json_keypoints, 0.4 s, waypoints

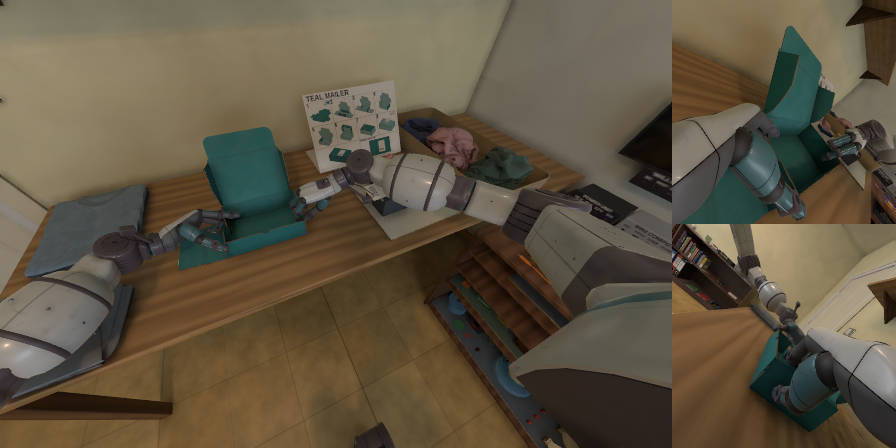R 725 -142 47, 19 45 -87, 0 89 46, 0, tips 26 43 152, 31 68 154, 8 59 84. L 744 82 64, -37 -86 -34, -92 38 5, 80, tips 21 8 153, 21 -130 152, 9 -55 93. Base. Camera 214 -34 591, 60 -27 -75, -42 -91 0
{"right": {"points": [701.9, -195.1, 152.0, 724.8, -150.6, 42.5, 724.8, -132.4, 51.8], "thumb": [26.2, 43.1, 152.2], "index": [31.4, 68.4, 153.6], "middle": [8.3, 59.5, 83.6]}, "left": {"points": [788.8, 185.5, 104.1, 697.7, 100.9, 66.1, 790.4, 62.8, 61.2], "thumb": [21.2, 8.5, 153.0], "index": [20.8, -130.0, 152.4], "middle": [8.7, -54.5, 92.7]}, "base": [0.0, 0.0, 0.000]}

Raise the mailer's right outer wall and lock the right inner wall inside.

{"right": {"points": [706.8, -202.8, 140.4, 727.3, -155.8, 31.5, 726.2, -138.0, 40.8], "thumb": [27.8, 72.1, 140.7], "index": [29.1, 46.5, 143.5], "middle": [8.4, 57.6, 81.2]}, "left": {"points": [790.3, 189.1, 86.0, 697.9, 103.0, 54.9, 790.7, 66.1, 43.7], "thumb": [21.4, 7.4, 153.1], "index": [8.3, -133.0, 147.0], "middle": [8.4, -55.6, 93.8]}, "base": [0.0, 0.1, 0.001]}
